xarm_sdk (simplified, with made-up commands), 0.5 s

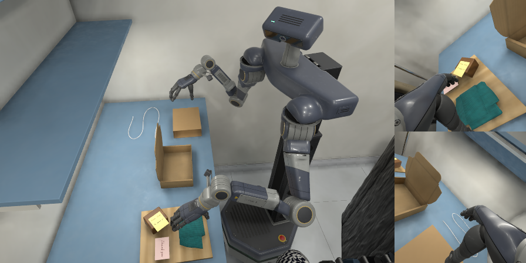R 410 -353 219, 25 4 -97, 95 16 25, 96, tips 15 -12 123, 21 106 124, 4 106 125, -13 107 122, -28 104 102. L 511 290 87, 0 0 -100, -100 9 0, 96, tips 15 19 119, 21 -114 119, 4 -115 120, -13 -116 116, -28 -113 96. Base. Camera 576 809 1026, -15 -73 -67, -97 23 -3
right.set_servo_cartesian([410.1, -353.1, 219.5, 165.3, 0.1, 99.7])
right.set_gripper_position(850)
right.move_thumb(14.9, -12.0, 123.1)
right.move_index(21.1, 105.6, 124.2)
right.move_middle(4.0, 106.3, 125.3)
right.move_ring(-12.5, 106.7, 121.6)
right.move_little(-28.1, 104.4, 102.2)
left.set_servo_cartesian([510.9, 290.0, 86.8, 179.8, 0.2, -95.1])
left.set_gripper_position(850)
left.move_thumb(15.0, 19.2, 118.6)
left.move_index(20.9, -113.9, 119.2)
left.move_middle(3.9, -115.3, 120.2)
left.move_ring(-12.6, -116.1, 116.4)
left.move_little(-27.9, -112.8, 96.2)
base.move(0.0, 0.0, 0.0)

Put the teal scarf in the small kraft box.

right.set_servo_cartesian([409.9, -352.9, 219.6, 165.3, 0.1, 99.7])
left.set_servo_cartesian([511.0, 289.2, 79.1, 179.8, 0.2, -95.2])
left.move_thumb(15.0, 21.2, 117.6)
left.move_index(20.9, -114.9, 119.2)
left.move_middle(3.9, -116.3, 120.2)
left.move_ring(-12.6, -116.6, 115.6)
left.move_little(-28.0, -112.8, 96.2)
base.move(-0.2, -0.1, 0.0)
